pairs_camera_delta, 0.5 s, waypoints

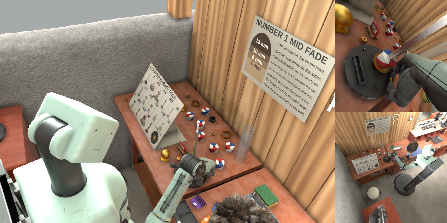R 167 323 1289, 14 81 56, 49 -55 67, 4, tips 21 38 127, 25 69 129, 8 54 76, -14 51 67. Base. Camera 1836, 5 -77 -64

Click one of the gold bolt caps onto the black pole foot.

position x=+0 y=+0 z=+1 rotation rx=-0.2 ry=-0.1 rz=+0.1 grip=-4 thumb thumb_x=+2 thumb_y=+9 thumb_z=-2 index index_x=+1 index_y=-8 index_z=-3 middle middle_x=+0 middle_y=+0 middle_z=+1 ring ring_x=+0 ring_y=+0 ring_z=+0 | base forward=+0 left=+0 turn_left=+0.0
